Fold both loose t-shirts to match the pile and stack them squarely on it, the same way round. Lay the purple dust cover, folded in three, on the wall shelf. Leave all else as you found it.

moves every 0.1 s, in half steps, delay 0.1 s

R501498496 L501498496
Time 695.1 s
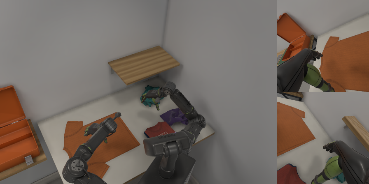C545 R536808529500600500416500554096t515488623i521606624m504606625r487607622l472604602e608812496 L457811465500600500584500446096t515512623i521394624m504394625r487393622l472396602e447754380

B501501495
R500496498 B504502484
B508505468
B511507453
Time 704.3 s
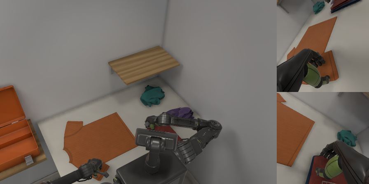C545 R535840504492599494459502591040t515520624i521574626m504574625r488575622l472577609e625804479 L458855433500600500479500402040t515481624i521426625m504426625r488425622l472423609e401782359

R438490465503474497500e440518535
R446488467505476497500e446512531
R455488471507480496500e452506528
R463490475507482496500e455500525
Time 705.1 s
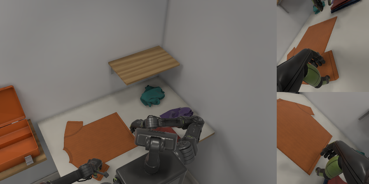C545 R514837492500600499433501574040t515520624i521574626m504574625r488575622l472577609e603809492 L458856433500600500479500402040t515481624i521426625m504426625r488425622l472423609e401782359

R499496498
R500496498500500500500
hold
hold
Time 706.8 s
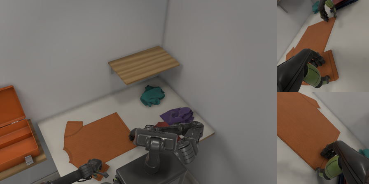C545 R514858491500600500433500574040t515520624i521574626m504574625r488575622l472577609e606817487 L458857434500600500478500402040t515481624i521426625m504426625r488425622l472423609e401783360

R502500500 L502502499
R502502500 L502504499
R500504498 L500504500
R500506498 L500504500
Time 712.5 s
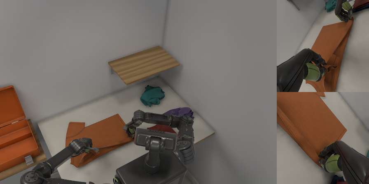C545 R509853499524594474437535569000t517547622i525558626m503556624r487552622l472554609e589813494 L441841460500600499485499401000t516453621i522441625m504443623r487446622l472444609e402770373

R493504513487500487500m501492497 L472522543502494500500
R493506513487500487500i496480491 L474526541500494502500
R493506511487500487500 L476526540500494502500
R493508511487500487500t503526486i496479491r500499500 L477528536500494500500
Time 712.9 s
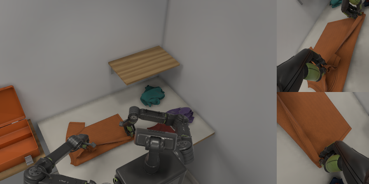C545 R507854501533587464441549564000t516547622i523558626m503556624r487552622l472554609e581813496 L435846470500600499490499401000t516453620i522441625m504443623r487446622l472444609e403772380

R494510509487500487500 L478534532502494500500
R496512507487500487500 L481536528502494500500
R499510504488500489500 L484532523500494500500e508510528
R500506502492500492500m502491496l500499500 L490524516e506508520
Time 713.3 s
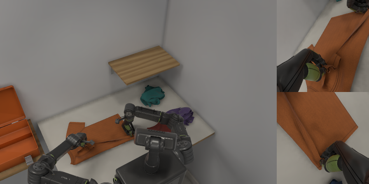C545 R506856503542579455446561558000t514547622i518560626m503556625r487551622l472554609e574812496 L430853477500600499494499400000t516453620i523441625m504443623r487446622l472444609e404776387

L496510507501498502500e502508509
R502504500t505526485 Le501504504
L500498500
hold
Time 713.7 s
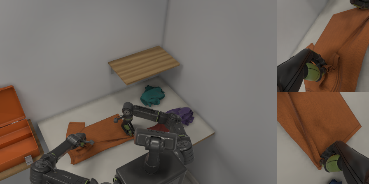C545 R506856504544576452448565556000t514547622i518559626m503556625r487551622l472553609e571812496 L429857479500600499496499400000t516453620i523441625m504443623r487446622l472444609e405777390

hold
R502500500t505525486m501492496 L500496500m501506498
R502496500t504515492i502485494m501497498r500504500l500504501 Lt502488494i498512495m500502499r500497500l500497500
R501494502500502500500t502495500i503498498m501506500r500508500l499508501 L500494502t500507501i498501499m500495501r500491500l500492500
R501490502t501480502i503507499m501512500r500517500l500516500 L500494502t499520504i498492500m500490501r500490499l500487500
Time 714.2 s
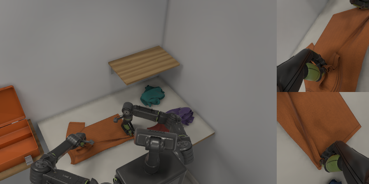C545 R506856504544576452449565556000t515547622i519560626m503556625r487553622l472555610e571812497 L429857480500600499496499400000t516453620i522440625m504442624r487444622l472442609e405777390

R501488502t500477503i501509499m500512500r500514500l500511500 L500494500t500523504i499491500m500490501r500492500
R500488500t499479503i500510500m500510501l501506499 L500494500500500498500t500518503i500490501r500493500l501493500
R500490500501500502500t499491501i500504500m500507501r500504500l501505499 Lt500507501i500496501
R497488503t500499500 L500492502502500500500i500499500
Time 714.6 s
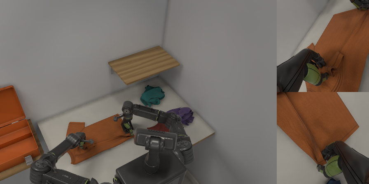C545 R506854505544576452449565556027t515526624i521568625m504568625r487568622l472567610e570811497 L428856480500600499496499400027t515474624i521432625m504432625r487435621l472431609e405777390

R492480515505500505500m500499500 L499476506502496500500i500501500
R484472525510500509500l500501500 L495458513500490500500
R474468541515500514500m500497500 L486448524500482500500
R467468554521500517500 L480450534500476500500
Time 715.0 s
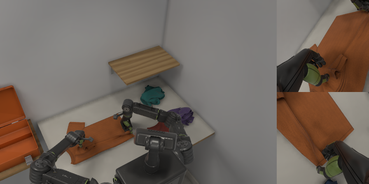C545 R503850509540580456446559560029t515525624i521569625m504569625r487569622l473571609e569808498 L427850483500600500501500400029t515475625i521432625m504431625r487432622l473430609e405774391

R463474561522502520500 L471466547500472500500
R463484563524502522500 L465482555500468500500
R465490564524504522500e495490503 L461492563500468500500
R465490564524504522500 L460494567500468502500
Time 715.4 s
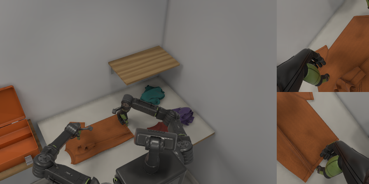C545 R494846523527592470439540569028t515525624i521569625m504568625r487569622l473571609e567806499 L420844494501600500523500403029t515475625i521432625m504431625r487432622l473430609e409773400

R465494562526504522500 L460498565500470502500
R464502557526504520500 L461504561500472500500
R465518552524506520500 L462524557502474500500
R468532548524506520500 L465542552501478502500
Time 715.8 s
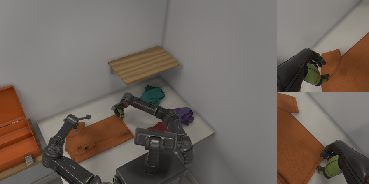C545 R485846538511598487437517576028t515525624i521568625m504568625r487569622l473571609e565807498 L411845508501600499544499410029t515475625i521432625m504431625r487432622l473430609e417777413

R477536538521506517500 L474548541500484502500
R484530525514504511500 L483538529502490500500
R491516510507502506500 L491522512502494500500
R498504500503500503500 L498506501
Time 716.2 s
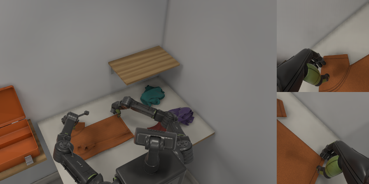C545 R480853546501600499439501579028t515525624i521568625m504568625r487569622l473571609e565811496 L405854516501600500553499415029t515475625i521432625m504431625r487432622l473430609e424785421

R501498496
hold
hold
hold
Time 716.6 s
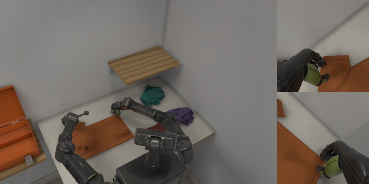C545 R480854546500600500439500579028t515525624i521568625m504568625r487569622l473571609e565811496 L405854516501600500554500416029t515475625i521432625m504431625r487432622l473430609e424785422

L501498496
L501498494
R499498496
hold
R500498498
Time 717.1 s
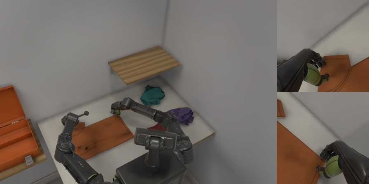C545 R480854546500600500439500579028t515525624i521568625m504568625r487569622l473571609e565812496 L405854516501600500554500416029t515475625i521432625m504431625r487432622l473430609e424785421

hold
R500500498 L500500498
R500508498 L500508498
R500514500 L499514498
R502516500 L499516496500500502500
R502512500 L501510496
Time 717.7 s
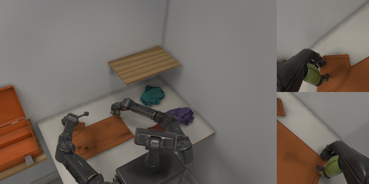C545 R480856547500600500439500579028t515525624i521568625m504568625r487569622l473571609e565813496 L405857516500600500554500416029t515475625i521432625m504431625r487432622l473430609e425787422

R502504499502500500500 L500502498
R500498498 L500498498
hold
hold
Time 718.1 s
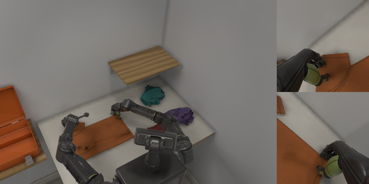C545 R480858547500600500439500579028t515525624i521568625m504568625r487569622l473571609e565813496 L405858516500600500554500416029t515475625i521432625m504431625r487432622l473430609e425787422

R500498498
R500502498 L501502496
R501504496 L501504496
R501504496 L500504498
R500506498 L500506498
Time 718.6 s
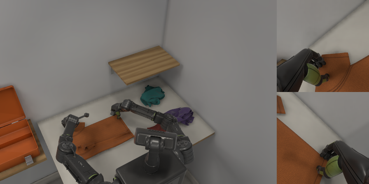C545 R480858547500600501439499579028t515526624i521568625m504568625r487569622l473571609e565813495 L405859516500600500554500416029t515475625i521432625m504431625r487432622l473430609e425788422

hold
R502508499t501503500i500499500m500499500r500494500l500495500 L503506497t500495499i500502500r500505500l500505500
R503508497t501510498i500495499m500497499 L503506495t501488498i500505499m500502500
R506506493t502521494i499490497m500494498 L504508493t502478494i500510498m500505499
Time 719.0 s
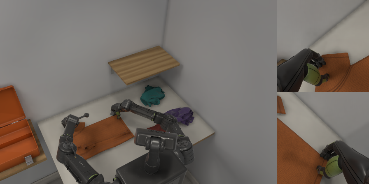C545 R480858547500600501439499579027t515526624i521568625m504568625r487567622l473568609e564813495 L405859516500600500554500416027t515473624i521433625m504431625r487434622l473432609e425788422

R506506493t504531488i499484495m500491497l500497500 L504508491t503470488i500516495m500509497r500503500l500503500
R505504495t503526488i499486495m500491497r500498500 L504506491t503473487i499515494m500509497r500503500l500503500
R506502493t502516492i500490497r500497500l500497500 L504504491t502483492i499511496m500507498r500503500l500503500
R506504493t502515493i500488497m500495499r500497500l500497500 L507504489i499513496r500503500l500503500
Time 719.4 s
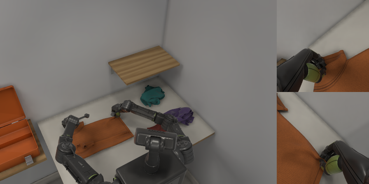C545 R481859545500600501439499579000t516546618i520560623m504559622r487562622l472564609e566814495 L405859515500600500554500416000t516453619i520440623m504441622r487439622l473437609e424787421

R506504493t502515493r500497500l500497500 L505504489t503484493m500503500
R506506493t502516493i499486496m500495499r500497500l500497500 L504506491t503483492i500516495m500504500r500503500l500503500
R506508493t502517492i499485495m501494499r500496500l500496500 L504506491t503482491i500517494m501504499r500503500l500503500
R506508493t502517491 L504508491t503481490i499518494m501505499r500504500l500503500
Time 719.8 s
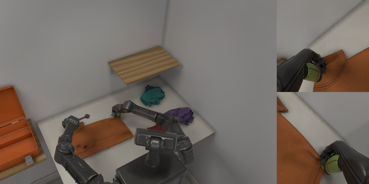C545 R481859545499600501439499579000t516547619i520560624m504558623r487558622l472560609e567815495 L406859514500600501554501416000t517453620i521440624m504443623r487442622l472440609e423787420

R508508494t503518491i500483494m501493498r500497500l500497500 L506508491l500503500
R508508494 L506508491i498518493m500505498
Rt503519490m500493497r500498500 Lt503479489i499519493m500505498r500502500l500502500
Rt502520490i499482493m500493497l500499500
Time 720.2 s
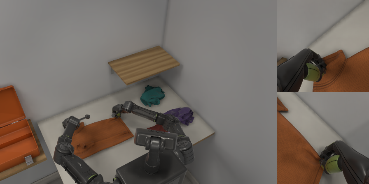C545 R482859544499600501439498579000t517547620i521560625m505556624r487555622l472557609e568815495 L406859514500600501554501416000t516453620i520441625m504444623r487445622l472443609e423786420

Rm500493497l500499500 Lm500506498l500501500
Rr500499500 Lt503478488i500520492r500501500l500501500
Rt502520489i498481493m500493497r500499500l500498500 Lr500501500l500501500
Li499520492l500501500
Rr500499500 Lt503483491m501506498r500501500l500501500
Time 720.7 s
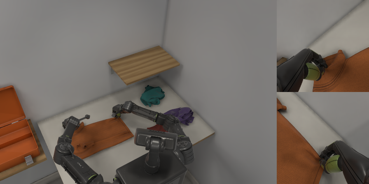C545 R482858544499600501439499579000t517547620i521560625m504555624r487554622l472555609e568815495 L406859513500600501554501416000t516448618i524445624m504445623r487447622l472445609e423786420

Rt503521489i500480493m501493497r500499500 Lr500501500
Ll500501500
Rr500499500l500499500 Lt503483490i497517493m500506497r500501500l500501500
Rt502522488i498480492m501492497r500499500 Lm500507497r500501500
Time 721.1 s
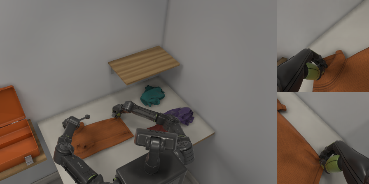C545 R482858544499600501439498579000t517547620i523559626m504554624r487553622l472554609e568815495 L406859513500600500554501416000t516447619i524446624m505445624r487448622l472446609e423786420

Lt503482490l501501500
Rr500499500 Li494512495r500501500
Rt502523488m500492496 Lr500501500l500501500
Rl500499500 Ll500501500
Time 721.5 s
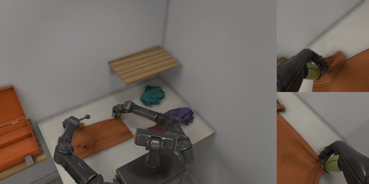C545 R482858544499600501439498580000t517547621i524558625m505554625r487552622l472554609e568815495 L407859513500600500554500416000t513445618i521451623m504447623r487449622l473447609e423786420

Li498512494r500501500l500501500
Ri495481492r500499500
hold
hold
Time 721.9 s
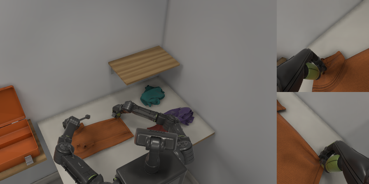C545 R482858544499600501439499579000t515548621i520559626m504554624r487551622l472553609e568815495 L407859513500600500554500416000t511447619i518452623m503445623r487450622l473448609e423786420

Ri500479491m501492496
hold
L501502496500500500500
R507502497500500500500 L502492492501500502500
R507494496504500501500 L505478487505500503500
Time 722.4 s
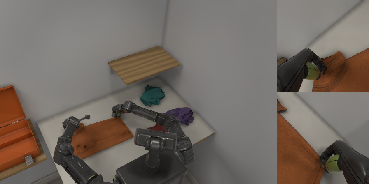C545 R482858544499600501439498579000t515548621i518559626m504554624r487550622l472553609e568815495 L407859513499600500554501416000t511447619i518452623m503445623r487450622l473448609e423786420

R508484494507500504500 L512460482509500506500t508482489
R509474488508500508500 L517450473513502507500m501508497
R512472482512500511500 L523452464514502509500
R512478476514500511500 L526458457514500509500
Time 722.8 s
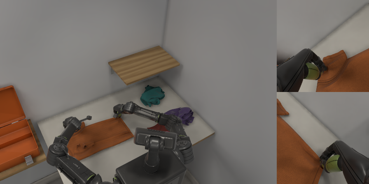C545 R483854542494599508439490579000t515548621i518559626m504554624r487550622l472553609e574816495 L410850508494599509553511416000t511447619i518452623m503445623r487450622l473448609e415778411

R511484480510500509500 L521474464511500507500t504509506i503498503m501502502r500503500l500503500
R506492491505500503500 L508490483
Lt504509505i502498502m501503502r500499500l500499500
L502500500500500500500t504502501i499504498m501502499
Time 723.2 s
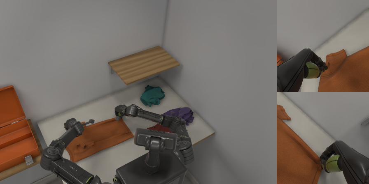C545 R485852540490599513440483578000t515548621i518559626m504554624r487550622l472553609e578817494 L412847504490599514552517417000t512448622i522449626m503446626r487452622l472450609e413776406

Lt503505502i499503499m501501499
Lt502506502i500501500
Lt502505501i501500500
Lt501506501m500501500
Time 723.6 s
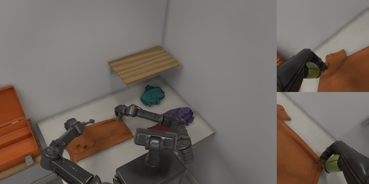C545 R485853540490599513440484578000t515548621i518559626m504554624r487550622l472553609e578817494 L412847504490599514552517417000t513449621i522450626m504447626r487449622l472447609e413776407

Lt501505501i501501500
Lt500505501i501500500m499500500
R500498498 L499498504498500500500t500510502i502495502m499495501r500495500l499496501
L497498512497500497500t499522503i501483503m498483503r500486501l498486501
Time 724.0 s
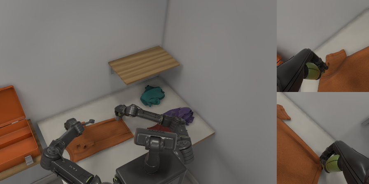C545 R485853540490599513440484578000t515548621i518559626m504554624r487550622l472553609e578817494 L412847504490599514552517416000t513450621i523451625m503448625r487449622l472447609e413776407

L495500521497500497500t500529502i502475503m498477502r500475501l499480501
L493502529495500495500t500528501i500478501m501485500r500481500l501483500
L491502531493500494500t501517500i499484500m502489498l501489499
L491502529493498494500t501508500i498492498r500495499l501492499
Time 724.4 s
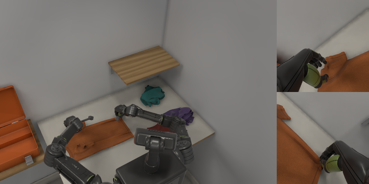C545 R485853540490599513440484578000t515548621i518559626m504554624r487550622l472553609e578817494 L410848510494599509553511416041t513482623i524425628m503426627r487426622l472426610e417777413

L492506527493498496500i498498498m501497499
L490510526491500496500
L490514524491500494500t501500501i499501499
L491520522493500494500
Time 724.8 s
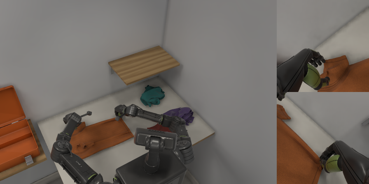C545 R485853540490599513440484578000t515548621i518559626m504554624r487550622l472553609e578817494 L408850516498600503554504416046t513484623i522423626m504423626r487423622l472421610e421780418

L495524513495500497500t501499501i499500499
L497526503t501499501
L500522498i499500500
L501518496
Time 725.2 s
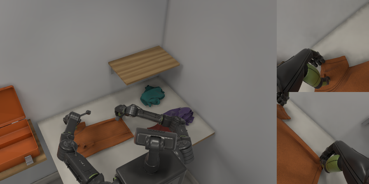C545 R485853540490599513440484578000t515548621i518559626m504554624r487550622l472553609e578817494 L407856518500600500554500416045t514483624i521423625m504423626r487423622l472421610e426786424

L501510496
L500502498
hold
hold
hold
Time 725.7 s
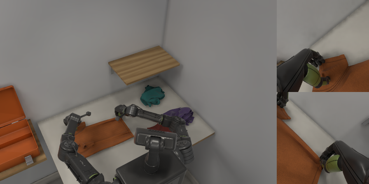C545 R485853540490599513440484578000t515548621i518559626m504554624r487550622l472553609e578817494 L407858518500600500554500416045t515483625i521423626m504423626r487423622l472421610e427787424

hold
L501500496
L501502496
L501504496
L500504498
L500506498
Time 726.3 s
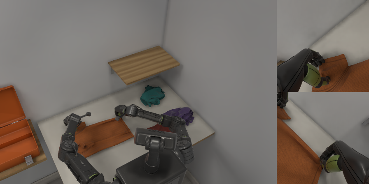C545 R485853540490599513440484578000t515548621i518559626m504554624r487550622l472553609e578817494 L407859518500600500554500416045t515483625i521424626m504423626r487423622l472421610e427788424

L501506496
hold
Lt500497500i500503500m500503500r500503500l500502500
L501508494t501493499m500502500r500507500l500506500
L504508493t501485497i500507499m500504499
